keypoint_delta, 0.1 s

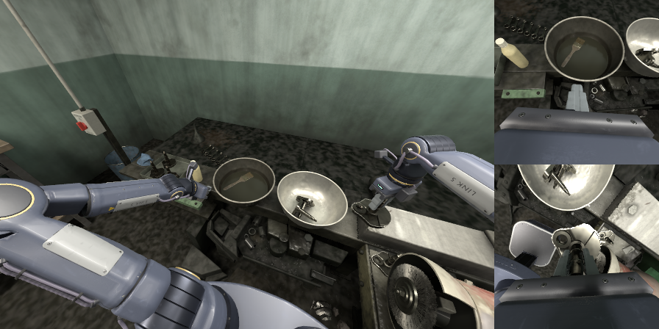R 421 465 315, 1 100 0, 97 -1 25, 24. L -186 574 481, 31 74 60, 88 0 -47, 0. Base. Head 18 42. Camera 870, -1 67 74, 100 2 0

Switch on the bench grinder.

R500496500523501506476501494 L500499500 B500500500 E500500
